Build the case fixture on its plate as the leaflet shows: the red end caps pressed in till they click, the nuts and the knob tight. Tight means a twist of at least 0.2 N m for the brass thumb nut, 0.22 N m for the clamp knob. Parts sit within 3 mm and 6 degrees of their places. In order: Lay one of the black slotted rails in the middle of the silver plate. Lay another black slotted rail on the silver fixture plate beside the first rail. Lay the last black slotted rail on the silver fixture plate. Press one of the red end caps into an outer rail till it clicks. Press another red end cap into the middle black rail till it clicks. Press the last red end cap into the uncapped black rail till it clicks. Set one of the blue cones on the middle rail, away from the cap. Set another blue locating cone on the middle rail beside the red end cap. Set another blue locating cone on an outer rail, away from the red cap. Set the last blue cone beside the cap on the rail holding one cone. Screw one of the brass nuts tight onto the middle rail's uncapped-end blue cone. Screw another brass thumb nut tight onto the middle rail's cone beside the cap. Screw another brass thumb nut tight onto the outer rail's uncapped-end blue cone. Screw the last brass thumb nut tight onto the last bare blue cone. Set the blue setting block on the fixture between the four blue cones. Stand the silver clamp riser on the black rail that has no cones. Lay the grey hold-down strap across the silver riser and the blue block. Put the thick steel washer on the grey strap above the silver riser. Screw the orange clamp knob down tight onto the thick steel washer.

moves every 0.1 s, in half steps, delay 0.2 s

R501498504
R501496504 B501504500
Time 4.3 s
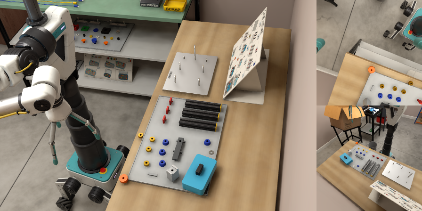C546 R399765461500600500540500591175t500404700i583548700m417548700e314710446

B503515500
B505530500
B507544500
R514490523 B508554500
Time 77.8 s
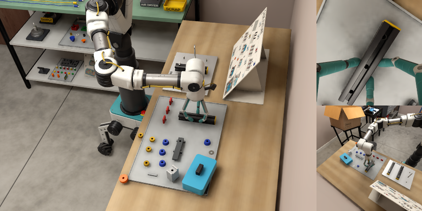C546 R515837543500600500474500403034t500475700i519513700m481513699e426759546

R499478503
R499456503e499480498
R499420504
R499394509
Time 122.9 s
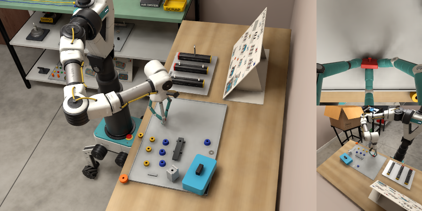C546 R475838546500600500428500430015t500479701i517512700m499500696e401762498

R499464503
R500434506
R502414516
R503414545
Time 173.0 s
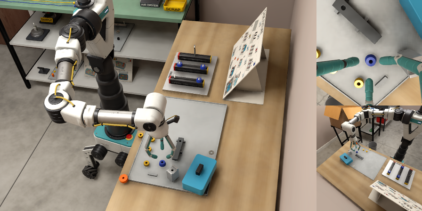C546 R475827486500600501494501400043t500472699i524514699m476514700e387754496

hold
hold
R499498503
hold
R499506504
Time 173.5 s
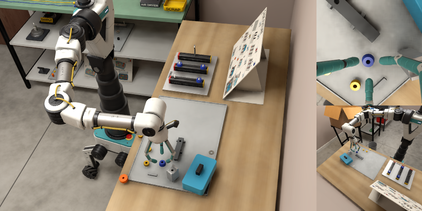C546 R475831485500600500494500400043t500472699i524514699m476514700e386755496

R498518505
R498530507
R499536504
R499532504
R499526504
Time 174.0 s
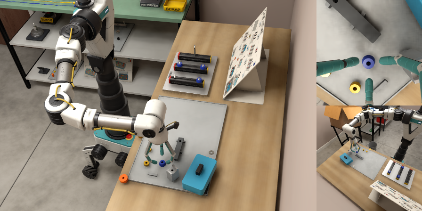C546 R474834485500600500494500400043t500472699i524514699m476514700e386756496

R499516503
hold
R499500503
hold
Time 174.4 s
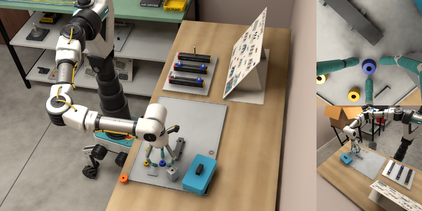C546 R475840485500600500494500400043t500472699i524514699m476514700e386758496

hold
Rt500505500i495498500m505497500
Rt500510500i491495500m510494500
Rt500511500i490494500m511494500
Rt500501500i498499499m502499499
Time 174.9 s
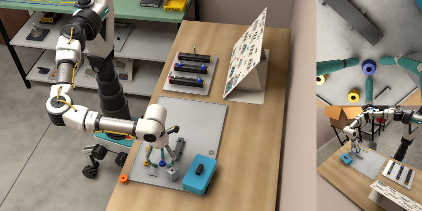C546 R475840485500600500494500400041t500473699i524513699m477513700e386758496

Rt500506498i492495497m508495497
Rt500512496i485491494m516491493
Rt500516495i480488493m520488492
Ri481489493
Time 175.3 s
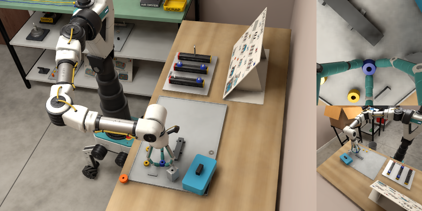C546 R475840485500600500494500400024t500481699i516509699m485509699e386758496

hold
Rt500511496i485491494m516492494
Rt500509498i488493496m513494496
hold
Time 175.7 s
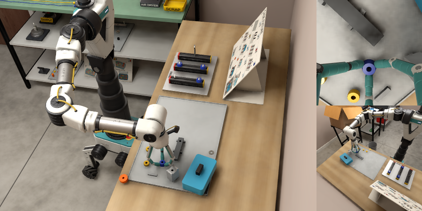C546 R475840485500600500494500400020t500483698i514508698m486507698e386758496

hold
R499478503m513493495
R499456504
R501424515
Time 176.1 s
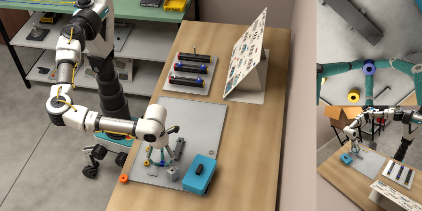C546 R475840485500600500494500400021t500483699i515509699m486508699e386758496

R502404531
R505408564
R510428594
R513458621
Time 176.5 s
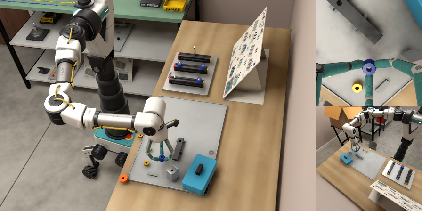C546 R475829487500600500494500400021t500483699i515509699m486508699e386755496

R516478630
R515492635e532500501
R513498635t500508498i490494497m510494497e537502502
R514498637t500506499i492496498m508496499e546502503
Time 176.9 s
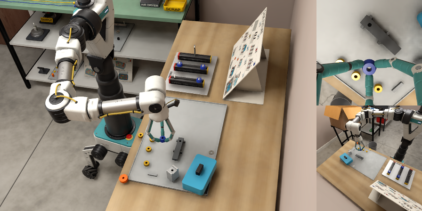C546 R477820505500600499494499400012t500486698i511506697m490506697e389754496

R515500633t500494503i507505504m492505504
R511498592m492505504
R504498547
hold
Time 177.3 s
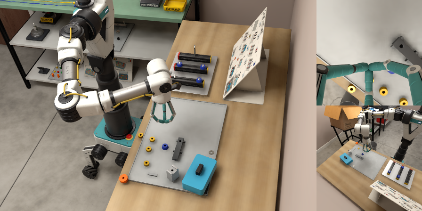C546 R480820529500600499494499400000t500492697i506503697m495502697e398754497

hold
hold
R498498488500502500500t500496500i503502500m496502500
R496498470t500490500i508505500m491505500
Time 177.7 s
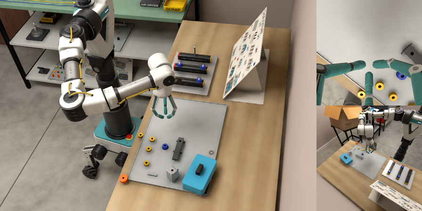C546 R480820534500600500494500400015t500486699i512507699m488507700e400755497

R490496442500506500500t500487500i511507500m488507500
R489498419500508500500i509505500
R487502403500508500500
R486510399499508498500m499501500
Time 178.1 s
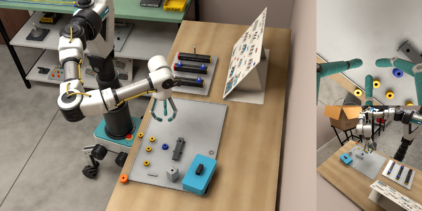C546 R480820529500600500493500400033t500476699i519511699m480511700e398754497

R489530413499508498500
R490548434
R493554462498504501500
R498542484
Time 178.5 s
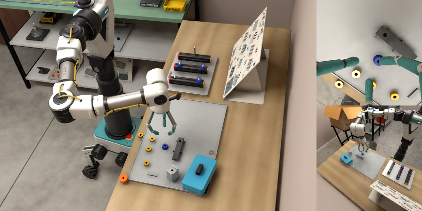C546 R478822512500600501487501401043t500472699i524514699m476514700e390755496

R499524498
hold
hold
hold
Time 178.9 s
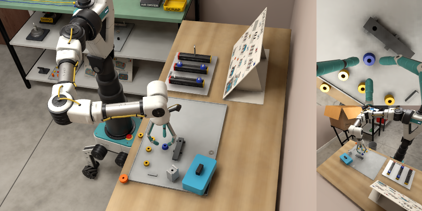C546 R477831507500600500486500401043t500472699i524514699m476514700e389757496

R499502504500506500500
R499508504500512500500
R501516504500520500500
R501524504500524500500
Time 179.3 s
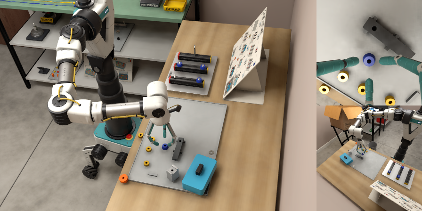C546 R477832507500600500484500401043t500472699i524514699m476514700e389757496

R501528504500522500500
R501530504499516498500
R501526502
R499520503500504500500
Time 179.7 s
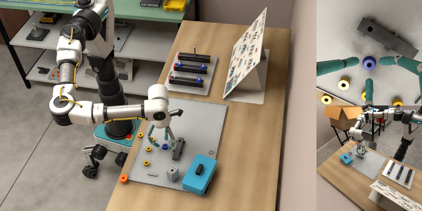C546 R477836507500600500471500404043t500472699i524514699m476514700e389758496

R499510503
R499504503
hold
hold
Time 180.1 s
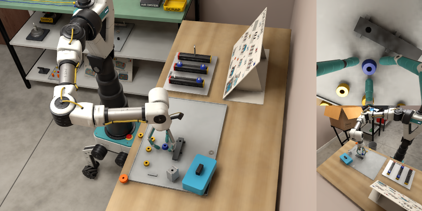C546 R478840507500600500469500405043t500472699i524514699m476514700e389760496

hold
Rt500505500i495497500m505497500
Rt500511500i490494500m510494500
Rt500512500i490494500m511494500
Rt500503499i497498499m504498499
Rt500507497i491495496m510495496
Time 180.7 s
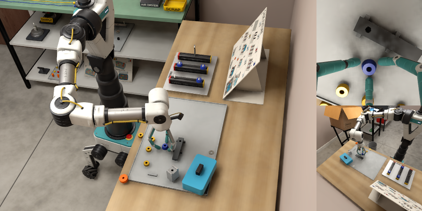C546 R478840507500600500469500405033t500477699i520511700m480511700e389760496

Rt500513495i483490493m517490493
Rt500516495i480488492m520488492
hold
hold
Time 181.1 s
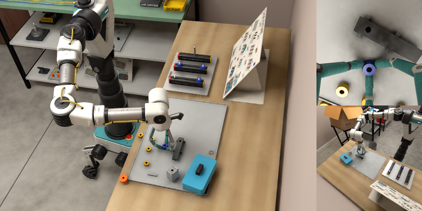C546 R478840507500600500469500405022t500483698i515509698m485509699e389760496

hold
R499478503
R499454504
R502422516e501472497
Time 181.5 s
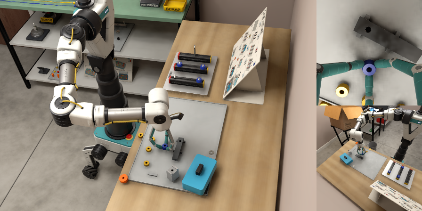C546 R477840507500600500469500405021t500483698i515509698m485508699e389760496

R503404533
R507408568
R509430599
R513460623
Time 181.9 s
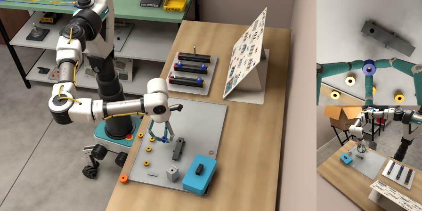C546 R478827510500600500469500405021t500483698i515509698m485508699e390756496

R515482633
R516492636
R514496637
R514498637
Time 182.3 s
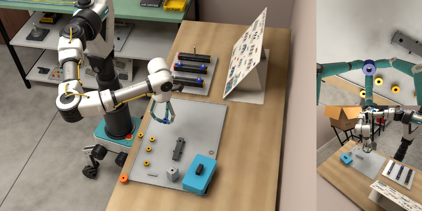C546 R480821531500600500469500405021t500483698i515509698m485508699e397755497

R514498637e581506520
R514498637
R514498637
R515498639
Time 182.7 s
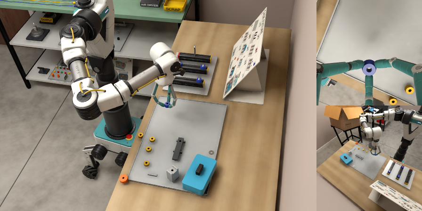C546 R483820555500600500469500405021t500483698i514509698m485508699e412756500

R514500637
R514498637
R513498635
R513498633
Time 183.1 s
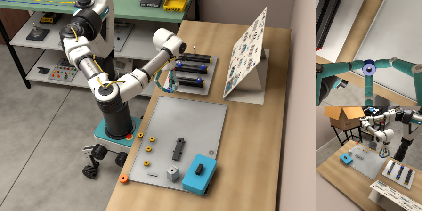C546 R486821579500600500469500405021t500483698i514509698m485508699e431758507

R512498625
R509498599
R505498570
R502498537t500514496i482488493m520490492
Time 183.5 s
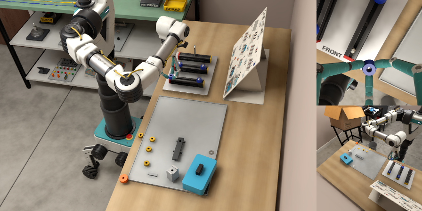C546 R488821601500600500469500405021t500483698i514509698m485508699e449759520

R500498517
hold
hold
hold
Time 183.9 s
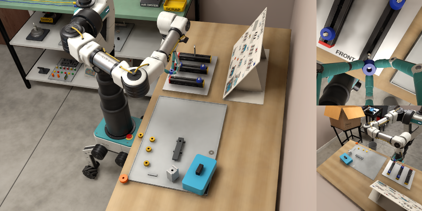C546 R489820608500600500469500405021t500483698i515508698m486509699e455759527

hold
R501500504
R504504505
R508506506
R508508506
R510508505
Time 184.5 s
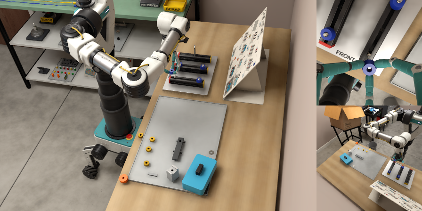C546 R489821608500600500469500405021t500483698i515508699m486509699e455760527

R508508506
R508506506
R508506506
R508508504
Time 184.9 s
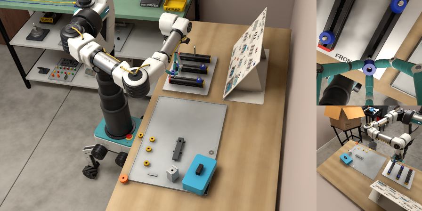C546 R491823608500600500469500405021t500483698i515508699m486509699e456760527

R503510503
R501510502
R499510503
R499512503m519488492
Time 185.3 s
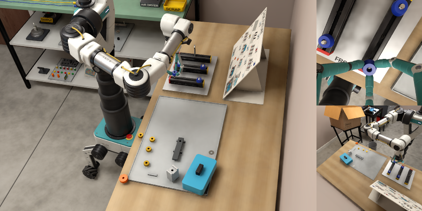C546 R492824609500600500469500405021t500483698i515508699m486509699e457761528

R499512503
R499512503
R499512503
R499512503
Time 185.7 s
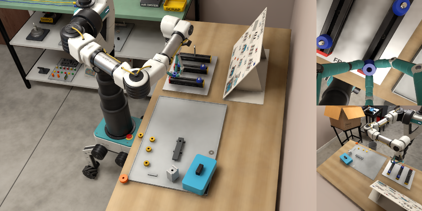C546 R492827609500600500469500405021t500483698i515508698m486508699e456762528

R499512503
R499512503
R499512503
R499512503
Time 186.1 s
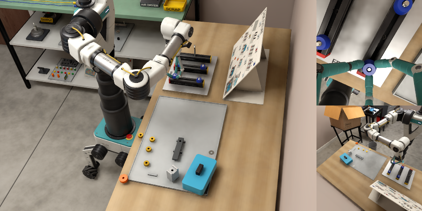C546 R492829608500600500469500405021t500483698i515508698m486508699e456764528

R499512503
R499510503
R499498503
hold
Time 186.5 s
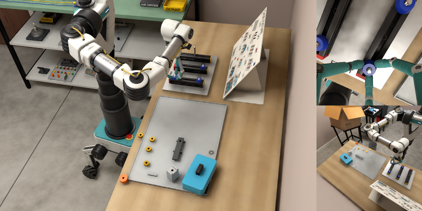C546 R492831609500600500469500405021t500483698i515508698m485508699e456765528

hold
hold
hold
hold
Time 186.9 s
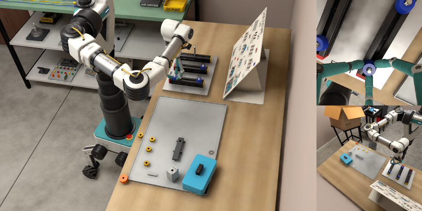C546 R492831609500600500469500405021t500483698i515508698m486508699e456765528

Rt500510497i486491495m514492495
Rt500503499i495497499m505497499
Rt500499500i501500500m499500500
Rt500499500i501501500m499501500
Rt500498500i501501500m499501500
Rt500498500i502501500m498501500
Rt500495500i505502500m495503500
Ri505503500m494504500
Rt500496500
Rt500498501
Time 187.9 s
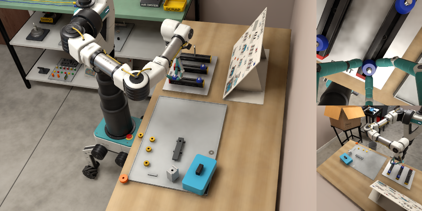C546 R492831609500600500469500405031t500477699i519511699m481511699e456765528

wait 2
R499496503
R499480503
R497462499500498500500
R492446477500492500500
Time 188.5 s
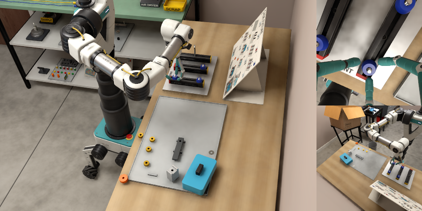C546 R492831609500600500469500405038t500474700i522513699m478513699e456765528

R481444452498482501500
R470460419498472501500
R462478397500466500500
R457494384500462500500
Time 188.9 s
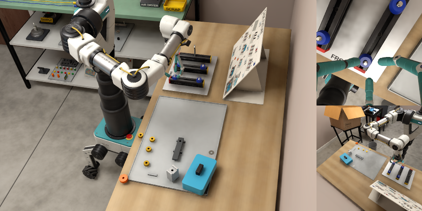C546 R491824605500600500473500404038t500474700i522513699m478513699e454761525

R456498380500460500500
R454498380498458501500
R454498380498460501500
R452498381499460503500
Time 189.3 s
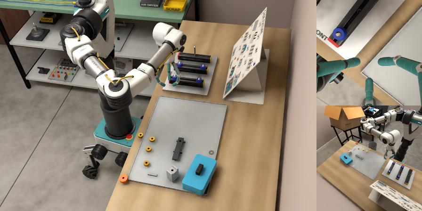C546 R484821585500600500495500400038t500474700i522513699m478513699e436759511

R450498382499460503500
R447496385498458501500
R443496386500458500500
R436498389500458500500
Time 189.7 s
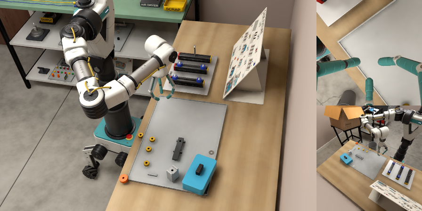C546 R476821563500600500520500402038t500474700i522513699m478513699e414758501

R429498394498458501500
R422500398498458501500
R418504406498460501500
R425528420498466501500
